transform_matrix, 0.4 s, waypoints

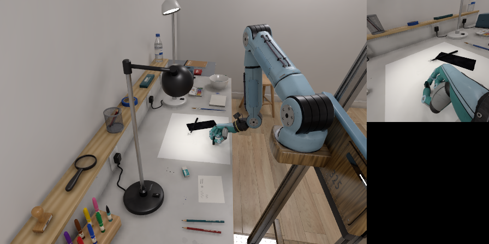R 494 -365 32, 50 48 -72, 70 -72 0, 2, tips 18 33 106, 18 57 108, 7 44 64, -9 40 57, -21 40 52. Camera 490 653 808, 13 -83 -55, -99 -16 0
matrix: 0.515 0.695 0.501 0.494 0.500 -0.719 0.483 -0.365 0.696 0.002 -0.718 0.032; gripper: 0.002; thumb: 0.018 0.033 0.106; index: 0.018 0.057 0.108; middle: 0.007 0.044 0.064; ring: -0.009 0.040 0.057; little: -0.021 0.040 0.052

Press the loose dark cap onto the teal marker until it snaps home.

matrix: 0.346 0.813 0.469 0.516 0.615 -0.574 0.541 -0.312 0.709 0.101 -0.698 0.084; gripper: 0.000; thumb: 0.017 0.038 0.103; index: 0.020 0.051 0.105; middle: 0.007 0.045 0.063; ring: -0.010 0.042 0.056; little: -0.021 0.042 0.051
